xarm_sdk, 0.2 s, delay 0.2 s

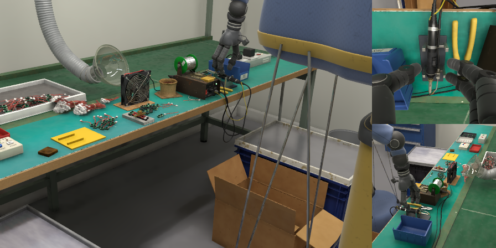R 808 -568 88, 17 -1 -98, 0 100 -1, 47, tips 0 -36 177, 15 34 178, -15 34 178. Camera -360 928 574, 63 -68 -37, -72 -69 4
arm.set_servo_cartesian([807.9, -567.5, 87.8, -179.5, 10.0, 179.9])
arm.set_gripper_position(263)
arm.move_thumb(0.0, -35.7, 177.0)
arm.move_index(15.2, 33.7, 178.1)
arm.move_middle(-15.2, 34.1, 178.1)

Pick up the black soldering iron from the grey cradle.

arm.set_servo_cartesian([810.5, -569.8, 57.2, -179.9, 11.6, 179.8])
arm.move_thumb(0.0, -35.8, 177.0)
arm.move_index(15.2, 32.9, 178.0)
arm.move_middle(-15.2, 33.7, 178.0)
